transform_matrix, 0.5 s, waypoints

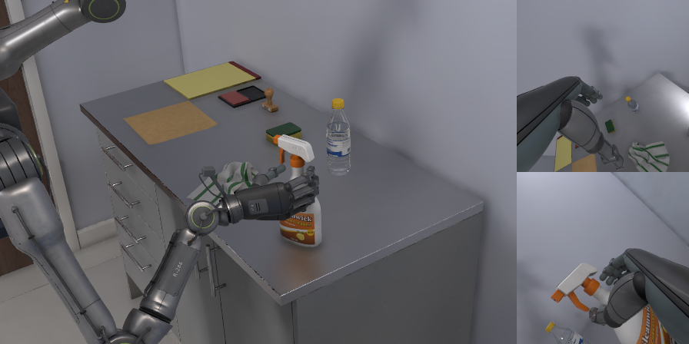R 660 -387 194, 90 44 0, 44 -89 12, 59, tips 17 17 148, 25 94 149, 5 94 149, -15 98 145, -32 96 130. L 698 -130 575, 0 0 -100, -100 0 0, 114, tips 18 13 147, 25 -124 148, 5 -124 149, -15 -125 145, -33 -123 122. Camera -94 -1542 991, 43 75 -50, 85 -53 -7
right matrix: -0.052 0.439 0.897 0.660 0.104 -0.891 0.442 -0.387 0.993 0.116 0.001 0.194; gripper: 0.059; thumb: 0.017 0.017 0.148; index: 0.025 0.094 0.149; middle: 0.005 0.094 0.149; ring: -0.015 0.098 0.145; little: -0.032 0.096 0.130
left matrix: 0.000 -1.000 -0.002 0.698 -1.000 0.000 0.002 -0.130 -0.002 0.002 -1.000 0.575; gripper: 0.114; thumb: 0.018 0.013 0.147; index: 0.025 -0.124 0.148; middle: 0.005 -0.124 0.149; ring: -0.015 -0.125 0.145; little: -0.033 -0.123 0.122

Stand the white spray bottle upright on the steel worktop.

right matrix: -0.046 0.443 0.895 0.624 0.103 -0.889 0.446 -0.407 0.994 0.113 -0.005 0.194; thumb: 0.018 0.018 0.148; index: 0.025 0.095 0.149; ring: -0.015 0.095 0.145
left matrix: -0.001 -1.000 -0.001 0.699 -1.000 0.001 0.001 -0.131 -0.001 0.001 -1.000 0.576
